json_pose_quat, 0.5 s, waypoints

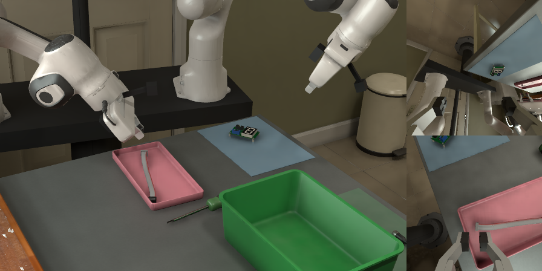R 585 2 71, 15 60 -79, 97 -24 0, 14. L 596 461 151, -34 -36 -87, 72 -69 0, 80. Camera 1922 -332 799, -83 31 -47, 33 94 3
{"right": {"position": [0.585, 0.002, 0.071], "rotation": [0.200, -0.743, -0.585, -0.256], "gripper": 0.014}, "left": {"position": [0.596, 0.461, 0.151], "rotation": [0.103, 0.888, 0.379, -0.237], "gripper": 0.080}}

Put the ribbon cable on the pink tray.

{"right": {"position": [0.553, -0.029, 0.146], "rotation": [0.201, -0.743, -0.586, -0.255], "gripper": 0.073}, "left": {"position": [0.596, 0.460, 0.151], "rotation": [0.101, 0.888, 0.380, -0.238]}}
